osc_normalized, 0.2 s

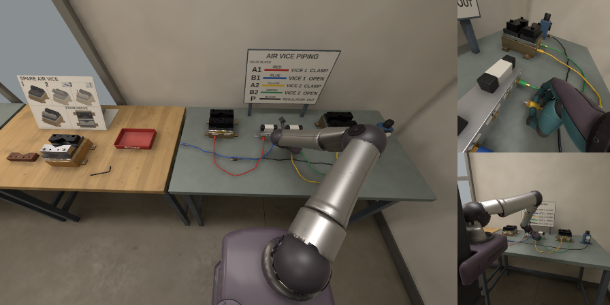R 647 -165 19, 39 0 -92, 0 -100 0, 2, tips 18 34 106, 18 58 108, 6 45 63, -11 43 56, -22 42 51. Base. Head 2 54. Camera 16 155 821, 59 2 -81, 3 -100 0

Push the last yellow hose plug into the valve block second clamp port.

[0.088, -0.002, -0.011, 0.007, 0.046, -0.031, 1.00, 0.000, 0.000, 0.000, 0.000, 0.000, 0.000, 0.000, 0.000, 0.000, 0.000, 0.000, 0.000, 0.000, 0.000, 0.000, 0.000, 0.000, 0.000, 0.000, 0.000]
